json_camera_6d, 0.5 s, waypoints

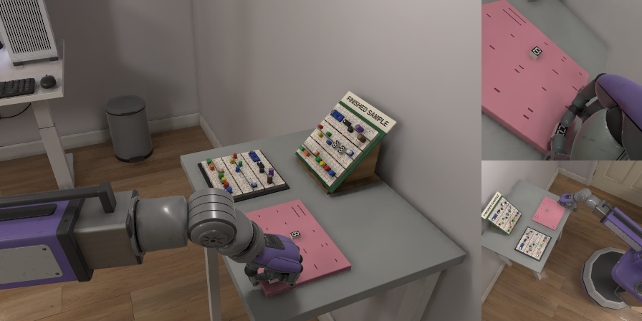R 59 216 689, 1 83 56, 93 -21 29, 0, tips 19 33 105, 19 60 104, 7 32 72, -8 29 66, -17 31 58. Camera 1379, -1 -83 -56
{"arm": {"position": [0.059, 0.216, 0.689], "rotation": [-0.358, -0.517, 0.778, 0.934, -0.206, 0.293], "gripper": 0.000, "thumb": [0.019, 0.033, 0.105], "index": [0.019, 0.060, 0.104], "middle": [0.007, 0.032, 0.072], "ring": [-0.008, 0.029, 0.066], "little": [-0.017, 0.031, 0.058]}}

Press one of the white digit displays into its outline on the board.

{"arm": {"position": [0.059, 0.209, 0.685], "rotation": [-0.358, -0.517, 0.778, 0.934, -0.206, 0.293], "gripper": 0.000, "thumb": [0.017, 0.035, 0.103], "index": [0.020, 0.056, 0.102], "middle": [0.007, 0.033, 0.077], "ring": [-0.008, 0.029, 0.067], "little": [-0.016, 0.032, 0.063]}}
